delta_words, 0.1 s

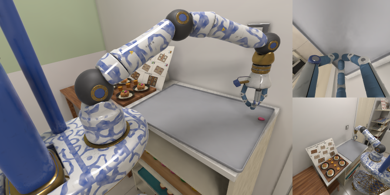R 412 385 581, -1 100 0, 37 0 93, 8, tips 0 -16 144, 9 5 143, -9 5 143. Base. Camera 460, -5 46 89, 99 11 0

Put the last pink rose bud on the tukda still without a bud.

R right 36 down 22 near 18 cw 2 tipright 1 open 14t500497502i508504503m492504503 B500500500
